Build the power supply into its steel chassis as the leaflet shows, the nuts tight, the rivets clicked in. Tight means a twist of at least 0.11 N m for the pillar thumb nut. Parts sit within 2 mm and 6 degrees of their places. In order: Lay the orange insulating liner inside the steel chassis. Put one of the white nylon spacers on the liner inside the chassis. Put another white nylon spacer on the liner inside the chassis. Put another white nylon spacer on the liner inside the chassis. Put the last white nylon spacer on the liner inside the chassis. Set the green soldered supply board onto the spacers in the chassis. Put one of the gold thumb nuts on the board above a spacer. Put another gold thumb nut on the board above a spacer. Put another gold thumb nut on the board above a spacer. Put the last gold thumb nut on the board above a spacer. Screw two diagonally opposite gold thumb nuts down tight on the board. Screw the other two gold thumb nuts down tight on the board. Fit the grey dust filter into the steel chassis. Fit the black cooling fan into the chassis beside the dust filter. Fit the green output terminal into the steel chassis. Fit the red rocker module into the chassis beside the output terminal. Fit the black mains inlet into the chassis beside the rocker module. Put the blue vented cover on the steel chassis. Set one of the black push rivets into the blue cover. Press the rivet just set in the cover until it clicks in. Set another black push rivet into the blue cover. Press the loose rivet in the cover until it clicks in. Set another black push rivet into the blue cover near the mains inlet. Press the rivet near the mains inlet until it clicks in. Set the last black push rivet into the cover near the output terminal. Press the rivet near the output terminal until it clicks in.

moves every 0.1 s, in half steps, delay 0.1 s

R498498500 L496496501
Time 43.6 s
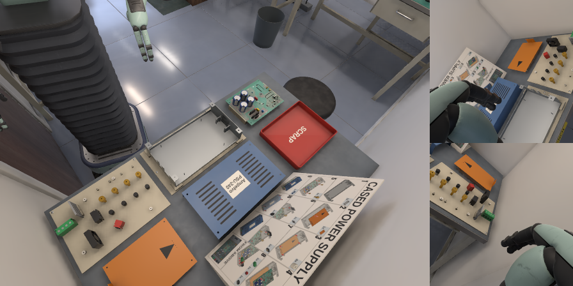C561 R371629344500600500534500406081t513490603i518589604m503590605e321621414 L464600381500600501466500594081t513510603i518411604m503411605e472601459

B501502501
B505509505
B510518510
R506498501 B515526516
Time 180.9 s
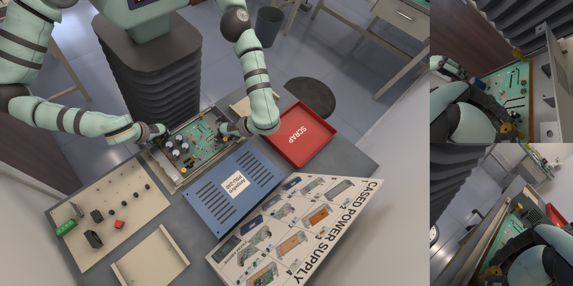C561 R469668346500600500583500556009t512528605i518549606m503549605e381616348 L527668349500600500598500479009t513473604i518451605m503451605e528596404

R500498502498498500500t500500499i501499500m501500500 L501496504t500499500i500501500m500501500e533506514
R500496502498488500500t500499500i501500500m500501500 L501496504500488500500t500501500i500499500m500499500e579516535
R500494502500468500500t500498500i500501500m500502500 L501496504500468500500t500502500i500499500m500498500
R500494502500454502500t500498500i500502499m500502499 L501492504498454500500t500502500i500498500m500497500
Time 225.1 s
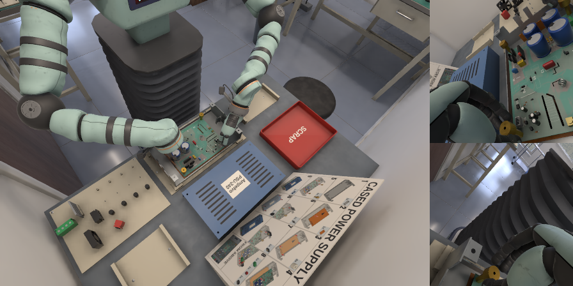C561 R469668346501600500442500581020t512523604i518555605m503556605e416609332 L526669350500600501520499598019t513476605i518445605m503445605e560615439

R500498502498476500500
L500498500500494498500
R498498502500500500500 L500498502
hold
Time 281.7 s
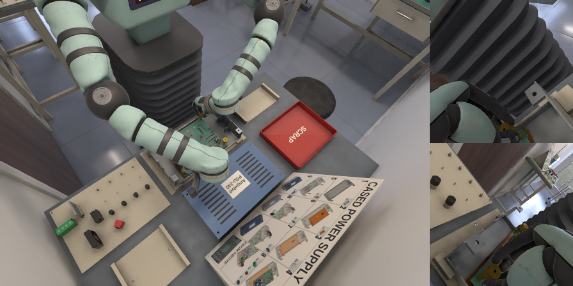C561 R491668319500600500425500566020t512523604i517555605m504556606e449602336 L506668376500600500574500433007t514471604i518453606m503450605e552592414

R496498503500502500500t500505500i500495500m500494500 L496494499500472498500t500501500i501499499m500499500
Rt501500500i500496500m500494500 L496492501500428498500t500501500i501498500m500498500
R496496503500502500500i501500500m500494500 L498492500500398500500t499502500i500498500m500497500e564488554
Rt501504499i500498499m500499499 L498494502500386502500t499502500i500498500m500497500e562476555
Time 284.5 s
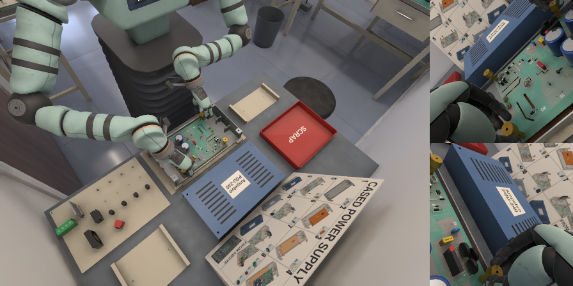C561 R491668320500600501584501445008t511529604i517550605m503549605e398618342 L505668375500600500430500572020t513477605i518445605m503444605e541633446

hold
hold
hold
hold
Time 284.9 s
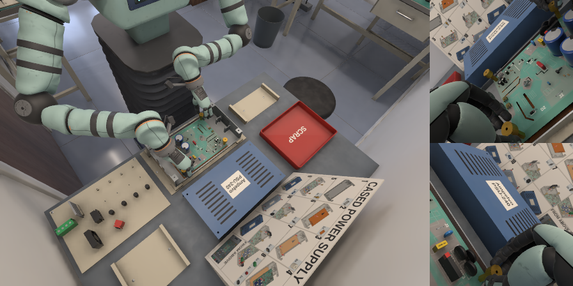C561 R491668319500600501580500440008t512528604i517550605m503549605e399620343 L505668375500600500431500572020t513477605i518445605m503444605e541633446

R501498504
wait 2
Rt502508498i500494498m500497499 L500496502500502500500t500494500i500505500m500505500
R501496504500492500500t500501500i500499500m500499500
R501494506500450502500t500499500i500501500m500501500 L500498502498502500500t500494500i500506500m500505500
R499494506500408502500t500499500i500502500m500502500 Lt500499500i500506500m500506500
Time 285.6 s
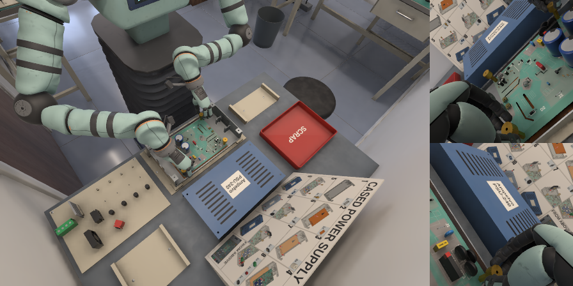C561 R491668320500600501581500442009t511528605i518550605m503549605e399619342 L505668375500600501431500573014t513474605i518448606m503447605e541633446

R498494502500390500500t500498500i500502500m500502500e511432453 L502498502500502500500i500501500m500505500
R500494500500388500500t500497500i500503500m500502499 L500498502500510500500m500506499
R500494500500386500500t500497500i500504500m501503499 L498498502500548500500t500493498i499504499m500501499
R500494502502384498500i500502500 L498498502500588500500t501488497i499508498m501501499
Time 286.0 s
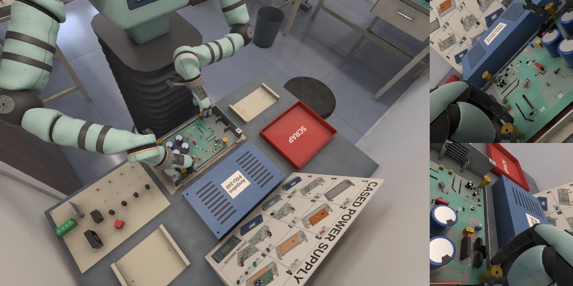C561 R491668320498600500597502525015t511525605i518553605m503553605e404606332 L505668375500600500438500579011t513474605i518450606m503452606e548628445

R501494504502384500500t501499500 L500496502500608500500t501485496i499509497m501502498e613392485
R501494504500384500500m500501500 L501496504500614500500t501485495i499509497m501504498
R500496502500382500500 L499496504500616502500t501484495
R498496502500386502500 L499496504500614502500i499510496m500505498e548374456
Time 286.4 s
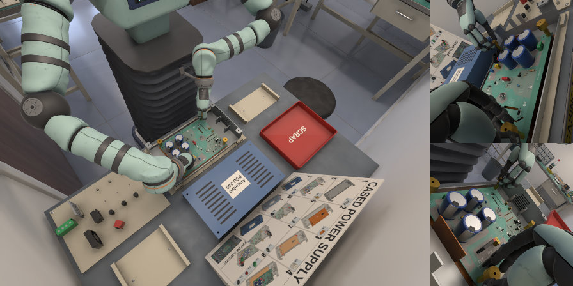C561 R491668319501600500543500590018t512524605i518555605m503555605e425605330 L505669375501600501514499599008t513472605i518451606m503452605e568605441

R496496503498406502500i500501500 L498496502498594502500
R496496503498428502500 L498496502498572502500
R496496503498436502500 L495496503500564502500t500484495
R498496502498438502500 L489498504502560502500
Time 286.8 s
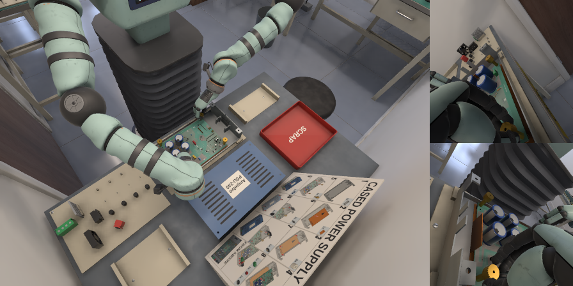C561 R491668319501600501479500598019t512524605i518555605m503555605e441602333 L505669376500600500573500568008t513472605i518452606m503452605e568580426

R496498503498442502500 L498496498500554500500e347342351
R494500501498446500500t501500500 L507494494497550496500t502483494i500502499
R496500501498448500500 L504494499502554498500e399460443
R500500502498450500500 L502496500502558500500t497485494i500505498m501506497e432490467
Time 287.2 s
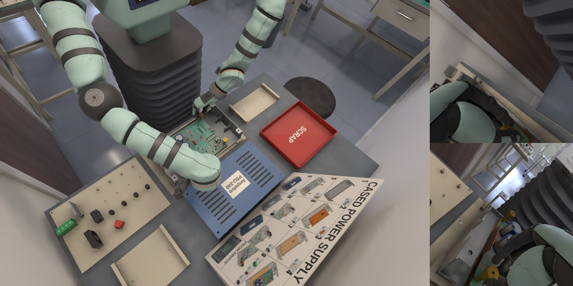C561 R491668319501600500439500579019t512524605i518556605m503555605e448602335 L505668376499600499594501533006t516471605i518454605m503451606e543558404

R502500502498468500500 L500496500500578500500e452512477
R500498502500488500500 L498496500500602498500t494487495i499507498e464530483
R498498502 L498496500500612498500e473544487
L498496500499610496500e478548490
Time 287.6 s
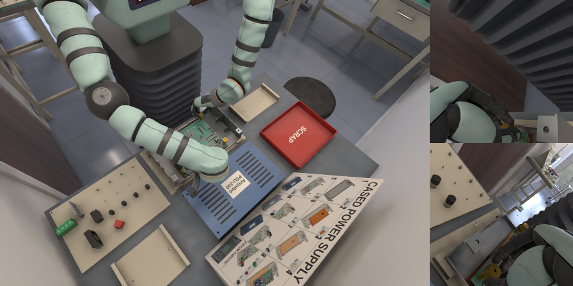C561 R492668319500600500425500566019t513523605i518556605m503555605e450602336 L506668376498600500595501469006t517470605i518454605m503451606e535563401

L498496498499570496500
R496496503 L498496498500526498500t494486495
hold
hold
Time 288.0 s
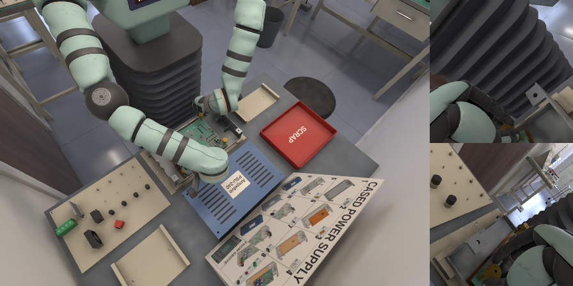C561 R491668319500600500425500566019t513523605i518556605m503555605e449602336 L506668376500600500574500433006t515470605i517454605m503451606e533567400

hold
Lt495487495m501509496
hold
R494496501
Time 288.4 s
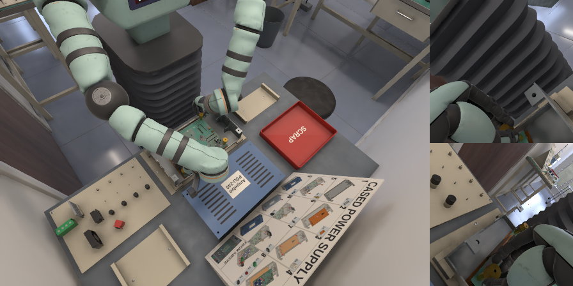C561 R491668319500600500425500566019t513523605i518556605m503555605e449602336 L507668376500600501574500432006t514471605i517454605m504450606e532567400

hold
hold
hold
Rt500505500i500496500m500496500 Lt497492498i500503499m500505498e509506504
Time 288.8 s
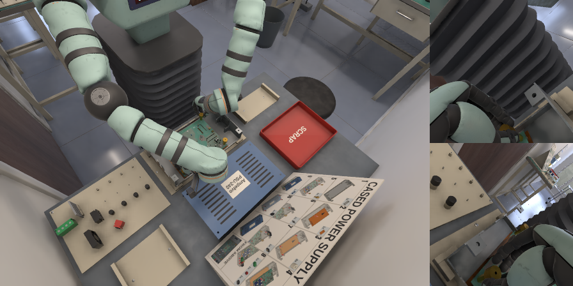C561 R491668319500600500425500566019t513523605i518556605m503555605e449602336 L507668376500600500574500432007t513471605i517454605m504450606e533567400

R498498502500502502500 L494496499500498500500t500499500i500501500m500501500
Rt500505500i500495500m500496500 L494490499t500501500i500499500m500499500
Rt500500499i500495500m500496500 L494486499498498500500t500501500i500498500m500498500
R498496502500502500500i500495500m500496500 L494484499t499502499i500498499m500498499
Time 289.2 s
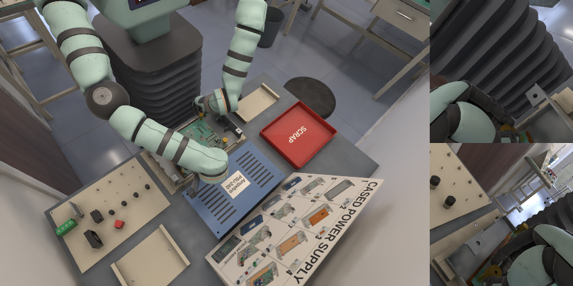C561 R491668319499600500426499567013t513526605i518551605m503551605e450602336 L506667376500600501574501433010t514473605i518452606m504448607e534566400

R498496502500510500500i500499500m500496500 L494484501500490500500t500502499i499498499m500498499
R498496502498548498500i500501500 L496490503500452500500t499505499i499493499m500496499
R498496502498588498500t500506499i500496498m500500499 L498496502500412500500t499503500i500493500
R499496504500608500500t501511497i500492497m501498498 L500498502500392500500m500498500
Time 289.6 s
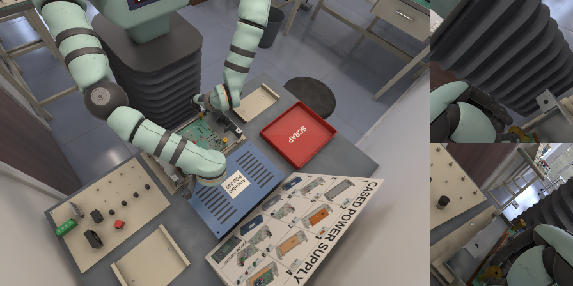C561 R491668319500600499445500583012t513525604i518550606m503549606e445603334 L506665375500600500589500454017t513476604i517448605m504445605e541563403

R499496504502614500500t502514496i499490497m501496498 L498496502500386500500
R499496504500616500500i499491497e402514481 L496496503498384500500
R499496504500616498500 L496496503498384500500
R499496504500614498500m500496498 L498498502500384502500
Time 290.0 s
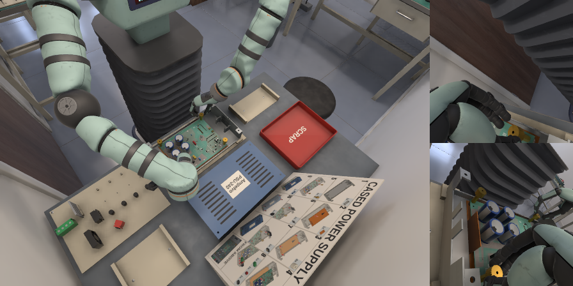C561 R491669319499600500517501599009t512527604i518549605m504549605e430605331 L505665375500600500596500528020t513477605i517444605m504444605e553561410

R499496504502616498500 L500498502500384502500e567586568
R498498502500616498500 L502498502500386500500
R498496502500616498500 L500498502498384500500e514604538
R498496502500612498500 L498498502498386498500
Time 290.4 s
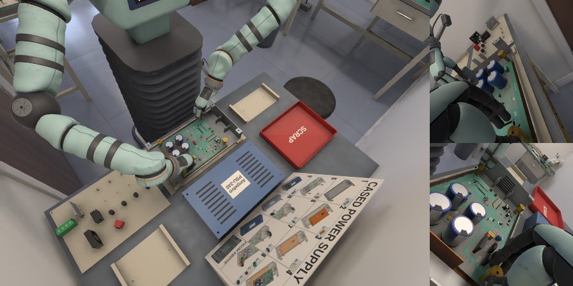C561 R491669319498600500592502540009t512527604i518549605m503549605e403606332 L506665375500600501530499595020t513477605i518444605m504444605e567582425

R499498504502610498500e459532529 L498498500498388498500
R499498504500612498500 L498508500500386500500e446594486
R500496502498610498500 L498518500500390498500e433590483
R500494502497574496500 L498512500497430496500
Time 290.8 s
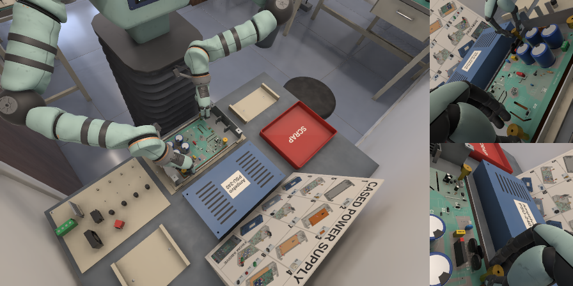C561 R491669320499600501595502468009t512528604i518549605m503550605e398613338 L506666375499600501457498590020t513477605i518444605m504444605e561597424

L496502503498474498500
hold
R498496502
Rt502508497i499492497 Lt500497500m500503500
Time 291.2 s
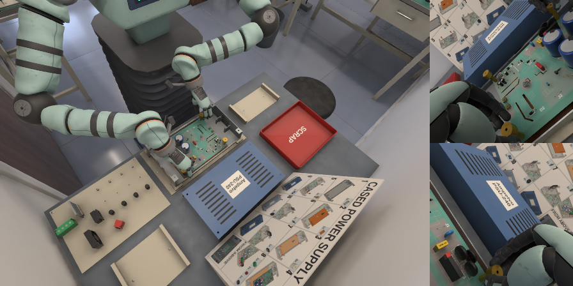C561 R491668319500600500580500440009t513528604i518549605m503550605e399619342 L505668375500600500431500572020t513477605i518444605m504444605e554605423

Rt501503499i500497499m500498499 L500498502t500494500i500503501m500505500
R498496502500494500500t500499500i500501500m500501500 L500498502500502498500m500505500
R499494504500456502500t500499500i500501500 L501498504t500497500i500504500m500506500
R499492504500412502500t500498500i500502500m500502500e495436454 Lt500500499i500507500m500506500
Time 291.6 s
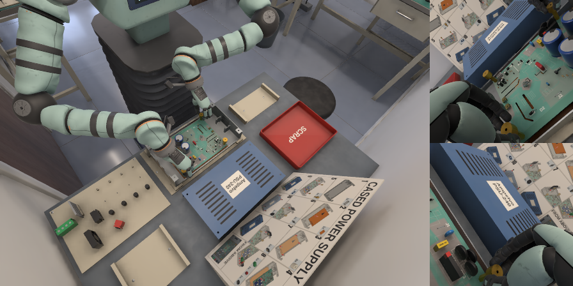C561 R491668319501600500581500441010t513527604i518550606m503550605e398619342 L505668375500600500431500573015t513474605i518446606m504448606e554605423

R498492502500394500500t500497500i500502500m500502500e509434453 L500498502500502500500m500506500
R498494500500390500500t500498500m500502499e527454464 L500498502500506500500t500497499i500501499m500502499
R500494500502388500500 L499498504498538500500t501490498i500503498m500502498
R500492502502386500500 L499498504498582500500t501485496i500506497m500503497e549442510
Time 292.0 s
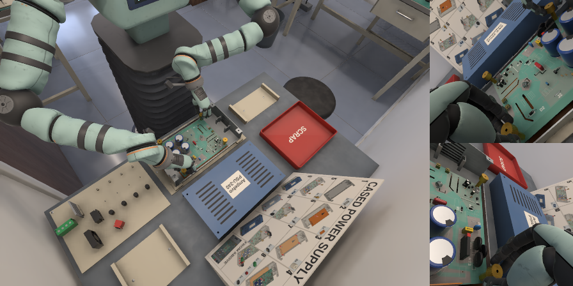C561 R491668319499600500599501511016t513525604i518553606m503553605e400607333 L506668375501600500433500574012t513475604i518450606m504452606e555604423

R501492504502386498500i500500499 L501498504500606500500t501484495i500508497m500504498
R501496504502384500500i500501499m500501500 L500496502500614500500t500486496e548408507
R501496504500384502500t500499501 L500496502500616502500
R500496502500384502500 L500496502500616502500m501505498e508402480
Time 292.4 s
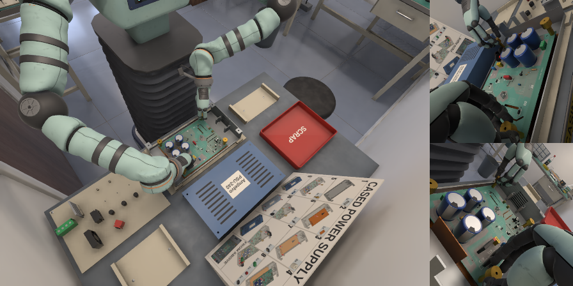C561 R491668319500600500546500589017t513525604i518554605m503554605e424605330 L505669375501600500510500599008t514471604i518450605m503451605e566584425

R500496502500384502500 L498496502500616500500
R498496502498384500500 L498496502500616500500
R498498500496384501500 L498496502500616502500
R498500500496386503500 L498496502500614500500
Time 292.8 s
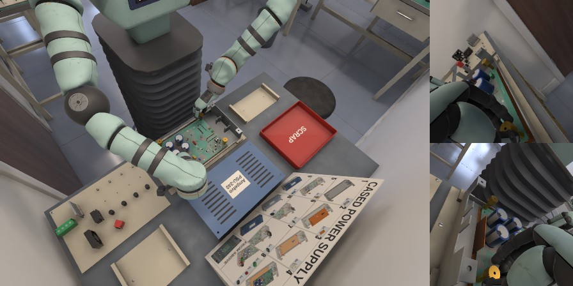C561 R491668319501600501472499596018t513524605i518555605m503555605e441602333 L506669375500600499577500564008t514471604i518450605m504451605e562569417

R498500502498422502500t500499500 L498496502500614500500e428494445
R499498504498470502500 L498496502500616500500e436518458
L496496503500616498500e451542471
L498496502502612498500e459556480
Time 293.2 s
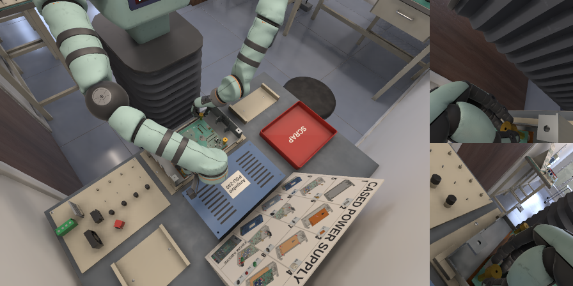C561 R491669319500600501425500566019t513524604i518555605m503555605e449602336 L506668375498600499598501482008t514472605i518451605m504451606e548566406

L500496502502574498500e471542488
L500498502500528498500
Lt499489496i499506498
L499496504t498491497i499504499m500504498
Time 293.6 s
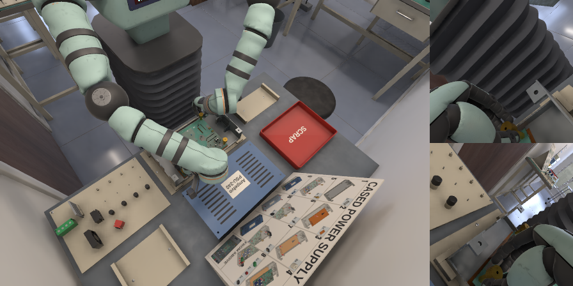C561 R491669319500600500425500566019t513523604i518555605m503555605e450602336 L506668375499600500574501433008t514471605i518450605m504451606e542573404

R498496502 Lm500505498
Rt500502500m500499501 Lt499491497m500504498
Rt500505500i500497501m500496501 Lt500496499i500502499m500502499
R499494504t500505500 L499496504500496500500t501500500i500500499m501500500e509510506
